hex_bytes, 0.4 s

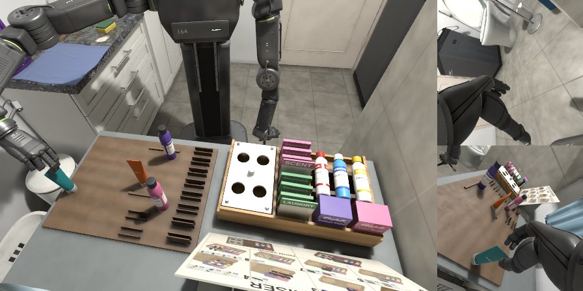R -472 510 353, -5 98 -17, 95 0 -31, 25, tips 13 20 105, 20 58 106, 5 58 105, -8 34 55, -18 33 50. L 241 1037 878, -16 87 46, -96 -3 -28, 81, tips 13 10 103, 18 -89 104, 3 -90 105, -11 -90 102, -24 -88 86. Base. Camera 1428, -3 78 63, 100 4 0

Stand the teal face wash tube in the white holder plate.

81C8068CC800800800DC57FE8678008007A68008007BF800800800800800800800800800800800800800000800800800800800800800800800800800800800800800800800800
